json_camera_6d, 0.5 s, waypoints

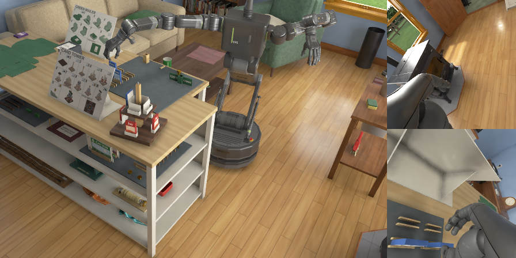R -499 -442 2191, -18 62 76, -86 28 -43, 25, tips 15 27 125, 24 67 126, 7 67 125, -10 40 66, -21 39 60. L 668 -413 2094, -7 79 60, -19 -61 77, 96, tips 15 12 123, 21 -106 124, 4 -106 125, -13 -107 122, -28 -104 102. Base. Camera 1183, 7 -79 -60
{"right": {"position": [-0.499, -0.442, 2.191], "rotation": [0.485, 0.733, -0.476, -0.855, 0.284, -0.434], "gripper": 0.025, "thumb": [0.015, 0.027, 0.125], "index": [0.024, 0.067, 0.126], "middle": [0.007, 0.067, 0.125], "ring": [-0.010, 0.040, 0.066], "little": [-0.021, 0.039, 0.060]}, "left": {"position": [0.668, -0.413, 2.094], "rotation": [-0.979, 0.061, -0.194, -0.190, -0.606, 0.773], "gripper": 0.096, "thumb": [0.015, 0.012, 0.123], "index": [0.021, -0.106, 0.124], "middle": [0.004, -0.106, 0.125], "ring": [-0.013, -0.107, 0.122], "little": [-0.028, -0.104, 0.102]}, "base": [0.000, 0.000, 0.000]}

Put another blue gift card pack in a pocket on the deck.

{"right": {"position": [-0.542, -0.420, 2.254], "rotation": [0.622, 0.783, 0.014, -0.569, 0.465, -0.678], "gripper": 0.025, "thumb": [0.015, 0.026, 0.125], "index": [0.024, 0.067, 0.126], "middle": [0.007, 0.067, 0.125], "ring": [-0.010, 0.040, 0.065], "little": [-0.021, 0.039, 0.060]}, "left": {"position": [0.668, -0.413, 2.094], "rotation": [-0.979, 0.060, -0.194, -0.190, -0.606, 0.772], "gripper": 0.096, "thumb": [0.015, 0.012, 0.123], "index": [0.021, -0.106, 0.124], "middle": [0.004, -0.106, 0.125], "ring": [-0.013, -0.107, 0.122], "little": [-0.028, -0.104, 0.102]}, "base": [0.000, 0.000, 0.000]}
